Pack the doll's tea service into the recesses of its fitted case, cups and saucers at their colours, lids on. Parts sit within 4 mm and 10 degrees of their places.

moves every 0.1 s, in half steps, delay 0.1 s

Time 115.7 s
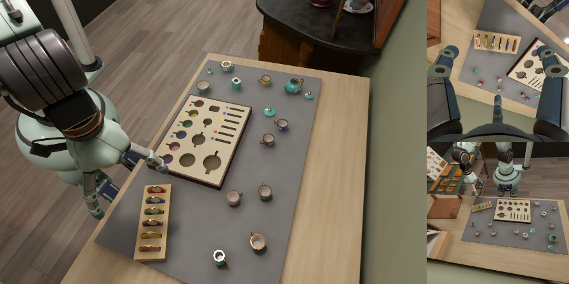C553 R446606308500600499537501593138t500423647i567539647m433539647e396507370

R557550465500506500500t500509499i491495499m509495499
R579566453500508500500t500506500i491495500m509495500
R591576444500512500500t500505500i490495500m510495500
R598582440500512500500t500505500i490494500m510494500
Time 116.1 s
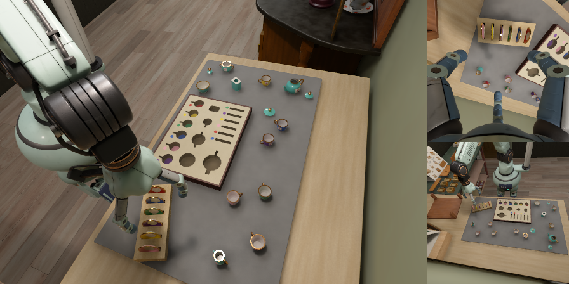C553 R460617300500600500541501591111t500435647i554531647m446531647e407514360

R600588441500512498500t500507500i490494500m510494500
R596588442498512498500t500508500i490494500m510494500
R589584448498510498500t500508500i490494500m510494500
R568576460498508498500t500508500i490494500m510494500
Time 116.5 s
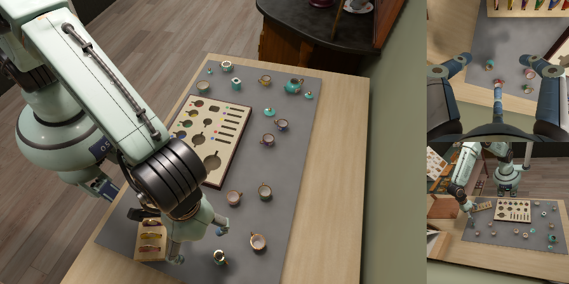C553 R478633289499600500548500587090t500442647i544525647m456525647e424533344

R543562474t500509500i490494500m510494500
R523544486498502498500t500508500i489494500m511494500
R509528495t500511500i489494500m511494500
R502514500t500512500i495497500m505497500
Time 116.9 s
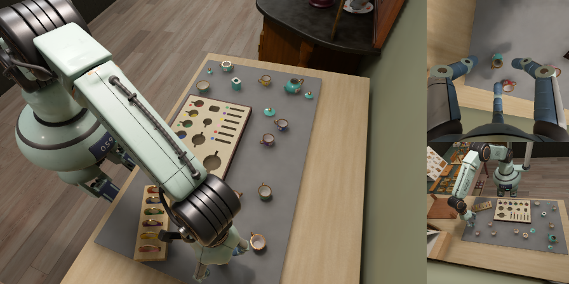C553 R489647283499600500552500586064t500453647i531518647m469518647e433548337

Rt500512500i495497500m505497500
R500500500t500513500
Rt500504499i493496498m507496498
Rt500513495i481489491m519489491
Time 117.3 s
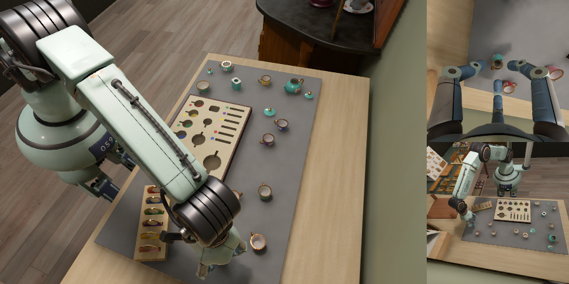C553 R489649283500600499552500585040t500470647i523514647m477514647e433549337

Rt500505499i495497498m505497498
Rt500511497i490494496m510494496
Rt500497503i510506505m490506505
hold
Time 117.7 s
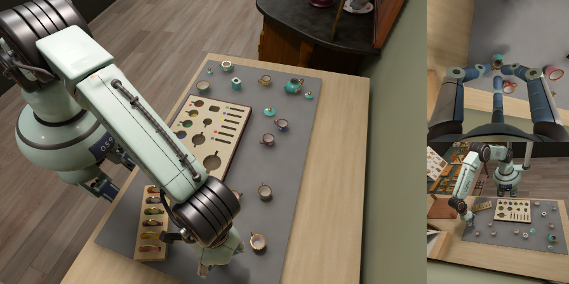C553 R489649283500600499552500585018t500478644i513507643m487507643e433549337

R500508500502502500500
R498518500
R498526500i502501500m498501500
R500528500
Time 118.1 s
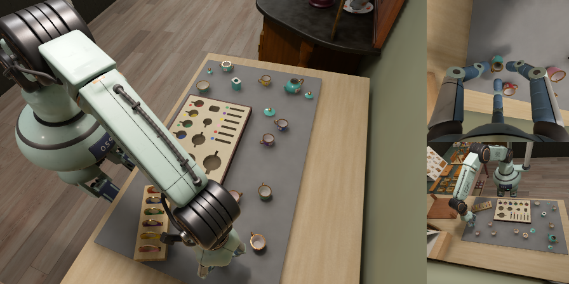C553 R489652283500600500553500585035t500474647i522513647m478513647e433550337

R500528500
R500524500t500506500i495497500m505497500
R500516500i496497500m504497500
R500510500t500506500i495497500m505497500
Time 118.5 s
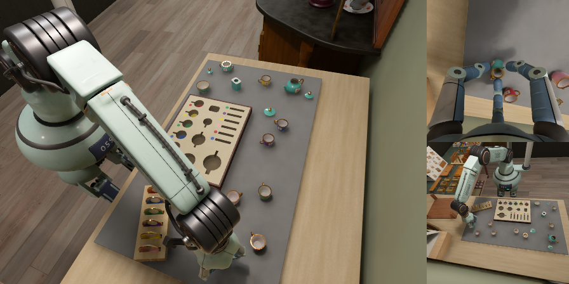C553 R489657282500600500553500585031t500477647i520512647m480512647e434553336

Rt500506500i495497500m505497500
Rt500506500i495497500m505497500
Rt500506500i495497500m505497500
Rt500503498i497498498m503498498
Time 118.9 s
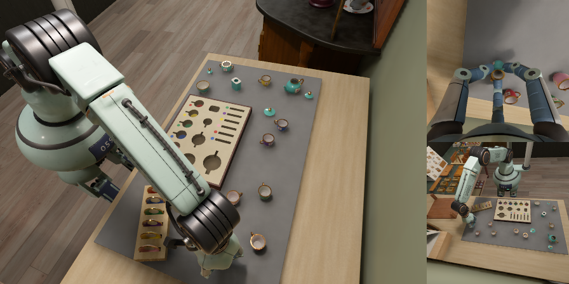C553 R489658282500600500553500585020t500483648i516509647m484509647e435554335

Rt500506497i493496496m507496496
Rt500509495i489494493m511493493
R500498502i489494494m511493494
R499490508500502500500
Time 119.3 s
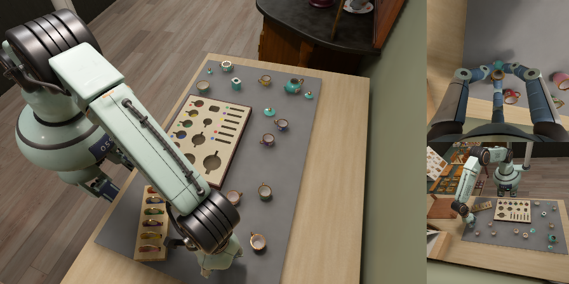C553 R489658282500600500553500585017t500484647i515508646m485509646e435554335

R500478518500506500500t500507497i491495496m509494496
R498462542500514500500t500506497i493496497m507495496
R494452570500524500500
R493452596500532500500t500507497m508495496
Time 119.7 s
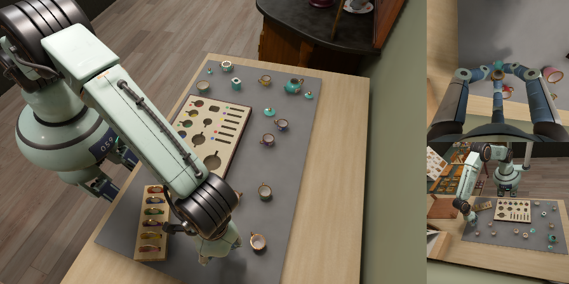C553 R489652289500600500559500581017t500484647i515509646m485509646e434548339

R492458616500538500500
R491476622502540502500i491495496m509494496
R489490625502542502500t500509496i490494495m510494495
R491498626502542502500
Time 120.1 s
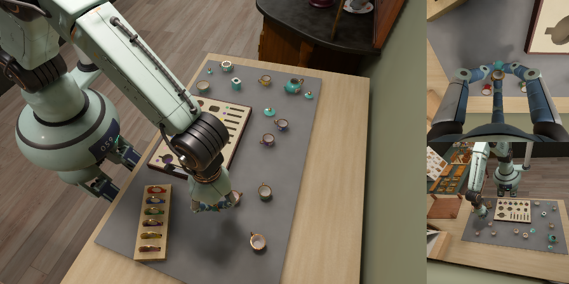C553 R487645314500600500579500561017t500484647i515508646m485509646e430533352

R491498624502540500500
R491498624502542500500m511493495
R491498624500542502500
R491500622500540502500
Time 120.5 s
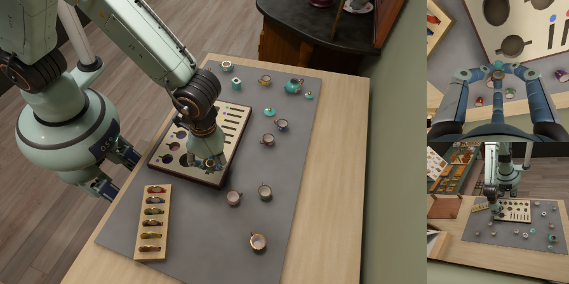C553 R485645341501600500594499533017t500484647i515508646m485509646e427524366

R491500622502540500500
R489500624502542500500
R489500620502542500500
R491500618502540500500
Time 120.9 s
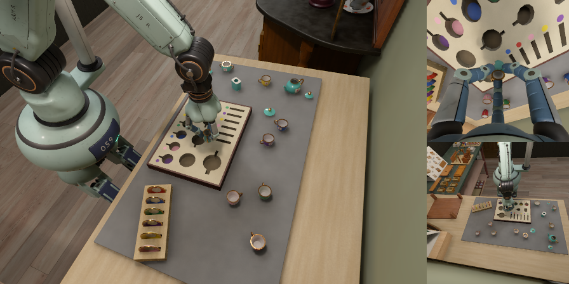C553 R483645368501600500600499503017t500484647i515508646m486509647e425519377

R492504608502536500500
R495510580502528500500
R497514554502520500500
R500516526
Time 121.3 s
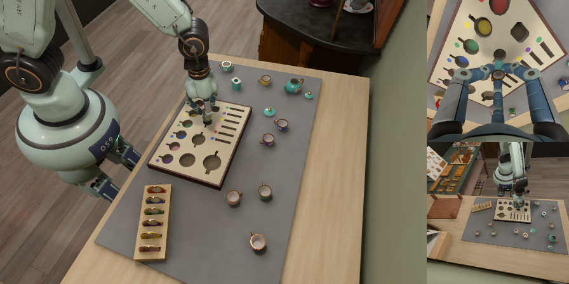C553 R481646389501600500598499479017t500484647i515508646m486509647e424518386

R501514510
hold
R500502500
hold
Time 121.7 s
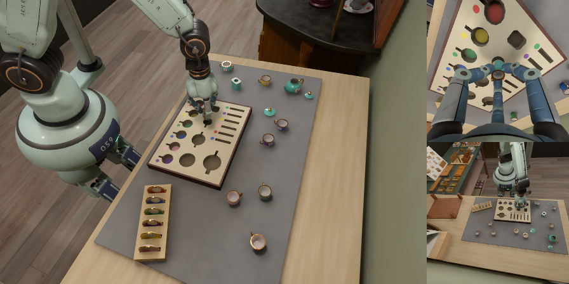C553 R481649391501600501597500477017t500484647i515508646m486509647e426519388

hold
Rm510492494
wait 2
R500502498498504500500
R500506496498510500500
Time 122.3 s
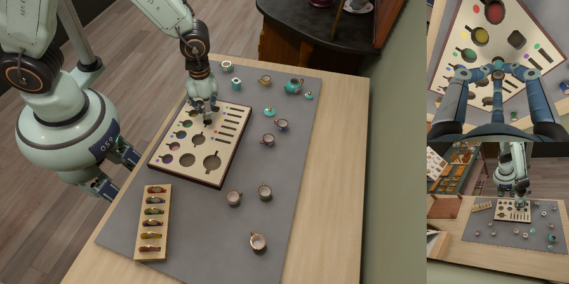C553 R481649391501600501597500477017t500484647i515508646m485508647e426519387

R502508496500510500500
R502510498500506500500
R500510500
R498510500
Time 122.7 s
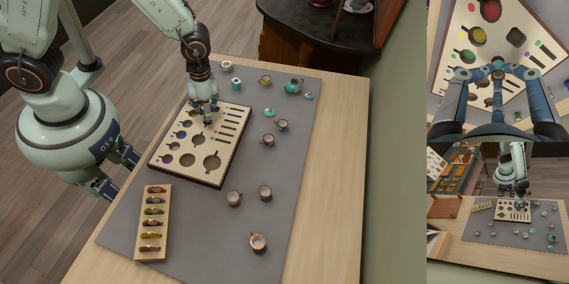C553 R482650390501600500596499471017t500484647i515508646m485508647e427520387

R500510500
R500510500
R500510500
R500510500
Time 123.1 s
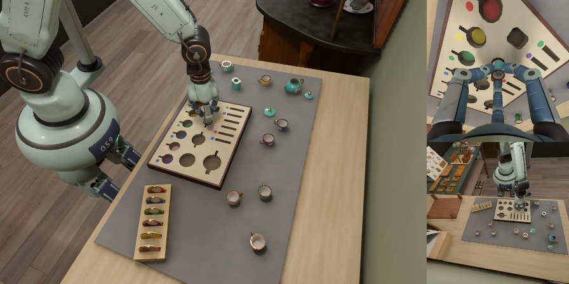C553 R481652390501600500596499471017t500484647i515508646m485508647e429521387

R500510500
R500510500
R500510500
R500508500
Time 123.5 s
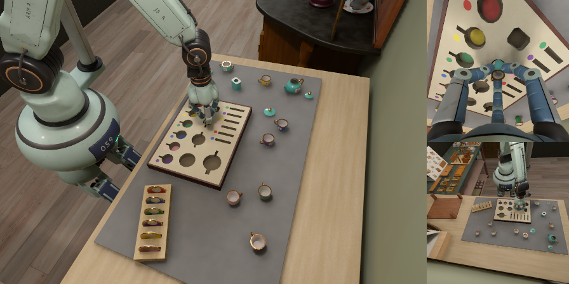C553 R482655390501600500596499471017t500484647i515508646m485508647e430522387

R500508500
hold
hold
hold
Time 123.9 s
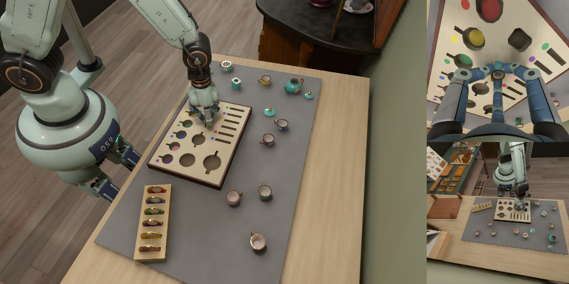C553 R482656390501600500596499471017t500484647i515508646m485508647e431523387

Rt500505498i494497497m506496497
Rt500501500i499500500m501500500
Rt500498500i502501500m498501500
Rt500496500i503502500m497502500
Rt500493499i505503499m495502499
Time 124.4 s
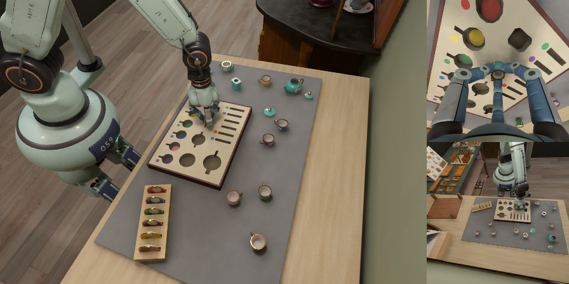C553 R481656390501600500596499471020t500483647i516509647m484509647e431523387

Ri504502500
Rt500497500i502501500m498501500
hold
R500494500
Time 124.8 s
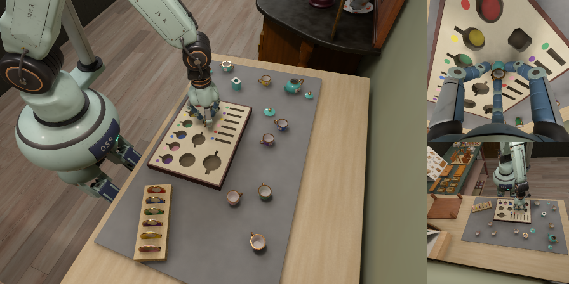C553 R482656390501600500596499471030t500476647i520511646m480511646e431523387

R500486500
R500476502
R502466504
R504466518500498500500t500489500i510506500m491506500
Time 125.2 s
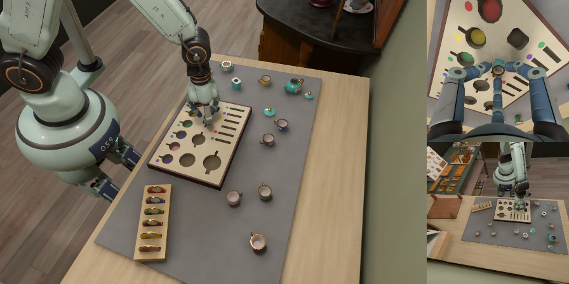C553 R481652391501600500596499471030t500476647i520511646m480511647e429521387

R510476541500492500500m490506500
R516488568500488500500
R524496592500484500500
R528500611500480502500
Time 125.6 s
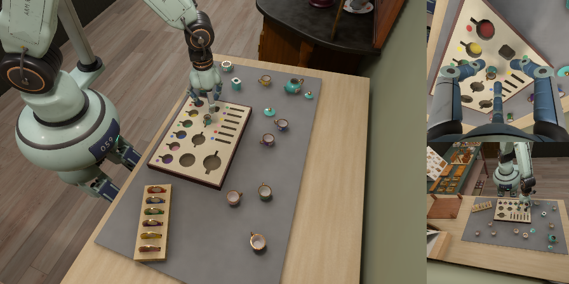C553 R484648399501600500597499476051t500466647i529516646m471516647e427519391

R532502619500478500500
R530502619502478500500
R530500619502478500500
R531500621502478500500
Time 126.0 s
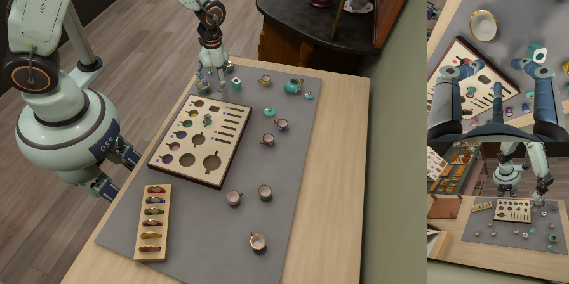C553 R490648424500600499600500491053t500466647i530517646m470517647e432524403

R532502619500478500500
R530504617500480500500
R526506609502480500500
R524512594502482500500
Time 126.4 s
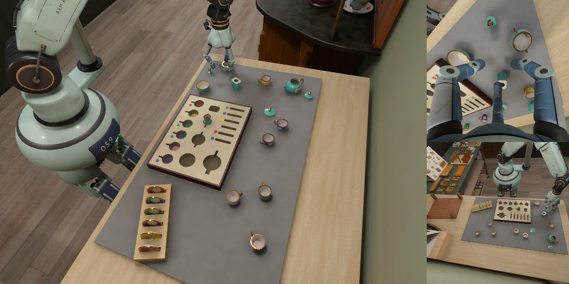C553 R497648453500600499600500510053t500466647i530517646m470517647e437533416

R516524566502488498500
R510530541502492498500
R506526519
R502516504
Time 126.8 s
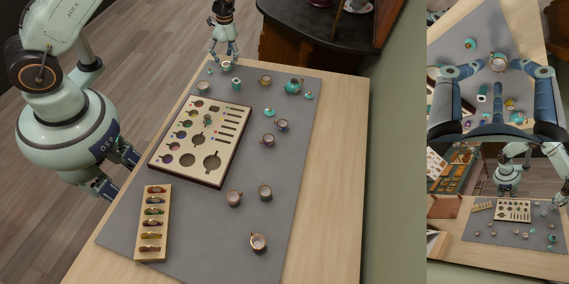C553 R500653466500600500598500518053t500466647i530517646m470517647e441542425

R500506500
hold
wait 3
R500508500
R498516498500498500500
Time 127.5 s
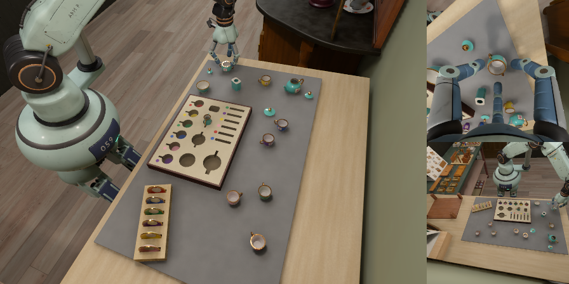C553 R500655466500600500598500518053t500466647i530517646m470517647e441543426

R498520498
R500520498t500505500i496498500m504497500
R500514500
R500508500t500505500i496498500m504498500
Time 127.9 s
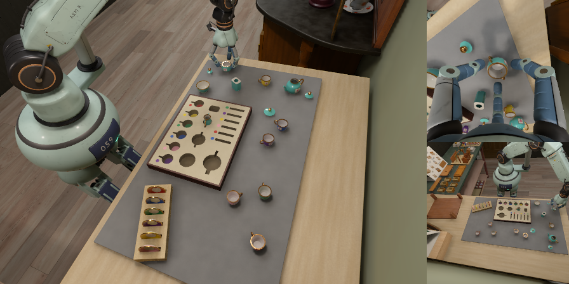C553 R500658466500600500598500519051t500467647i529517646m471517647e442545427

R500504500t500505500i496498500m505498500
Rt500505500i496498500m505498500
Rt500505500i496498500m504497500
Rt500500499i496498500m500499500
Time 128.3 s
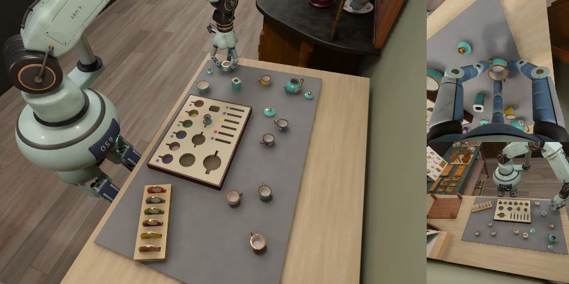C553 R500660466500600500598500519039t500473647i524514646m476514647e443545427

Rt500503499i497498499m504497498
Rt500507497i494496497m509495496
R500498500i494496497
R499490494500502500500
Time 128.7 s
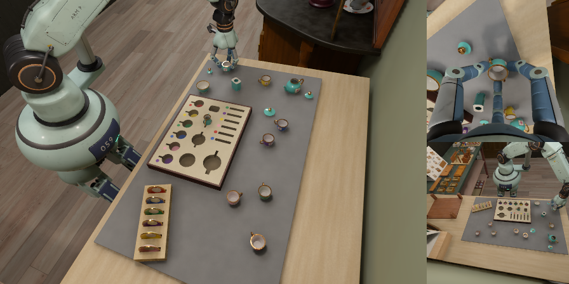C553 R500660466500600500598500519037t500474647i523513646m477513647e443545427

R495476484500508500500
R488458457500520500500i493496497
R480446430500534500500
R475442403500548500500
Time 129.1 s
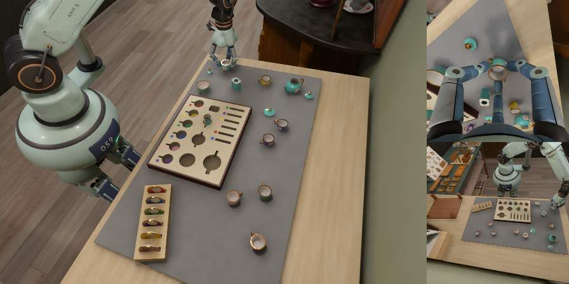C553 R499655462500600500599500512036t500475646i523513646m477514646e440540423

R470448387498556502500
R467460379498560502500t500508498i492495497m509493497
R465476378498560502500t500509497i490495496m510493496
R465488376498562502500i490494496m511493496
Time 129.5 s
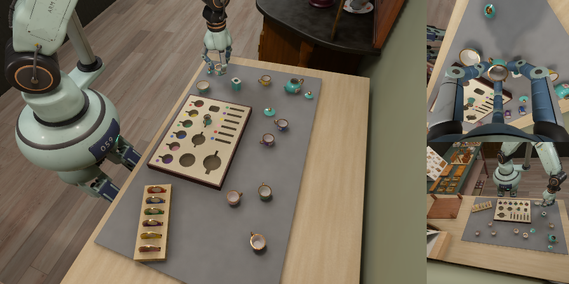C553 R493644439500600500596500473036t500475646i523513646m477514646e433526409

R465496376498562500500m511493495
R467500377498560500500
R467500379498560500500
R467500377498562502500
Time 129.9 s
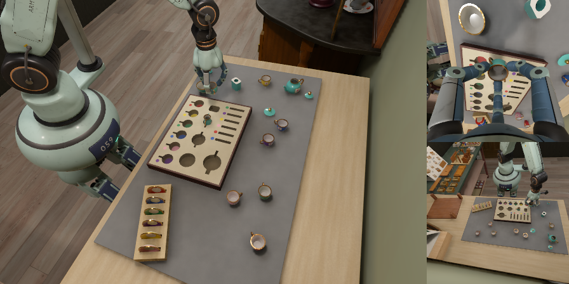C553 R485643411500600500574500432036t500475646i523513646m478513646e426519396

R465500376498562502500
R468508383498558500500
R471516397498550500500
R477526420498540500500
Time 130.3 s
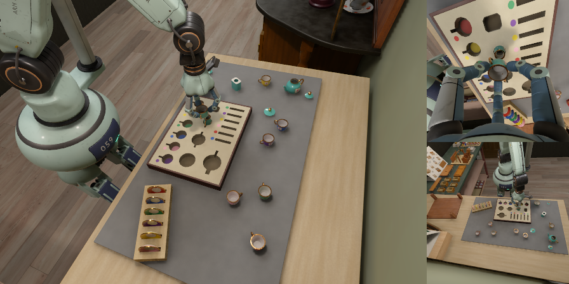C553 R478643385500600500536500407036t500475646i523513646m478513646e421515385

R487532447498526500500
R493532471498514502500
R497524490
hold
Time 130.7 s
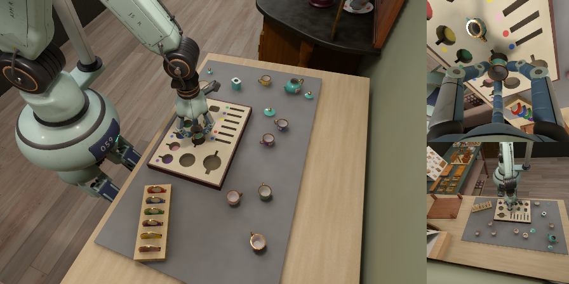C553 R474649372500600500515500401036t500475646i523513646m478513646e423517380

hold
hold
hold
hold
R502504500
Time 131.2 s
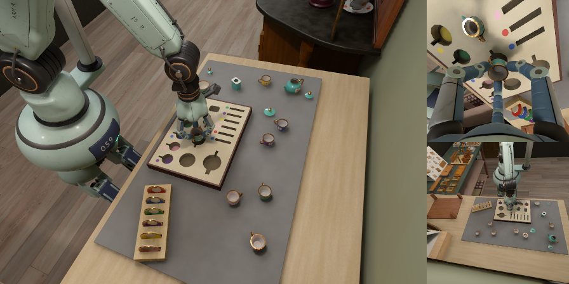C553 R474651372500600499515499401036t500475646i523513646m478513646e424518380

R502508502500502498500
R502510502
R502510502
R502510500
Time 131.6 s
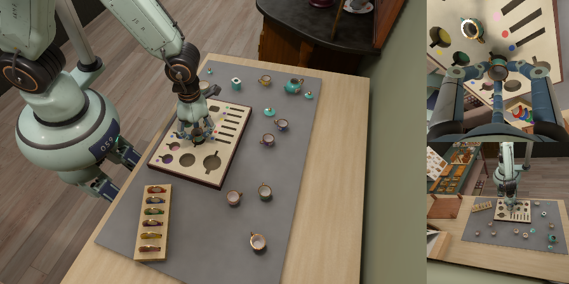C553 R474652372500600499514499401036t500475646i523513646m478513646e425519380

R500510500
R500510500
R500510500
R500510500
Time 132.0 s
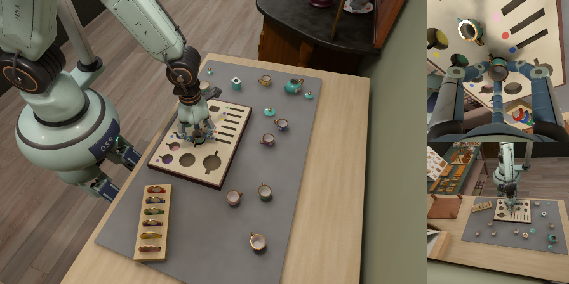C553 R475654372500600499514499401036t500475646i523513646m478513646e426520379

R500512500
R500512500
R500510500
R500508500
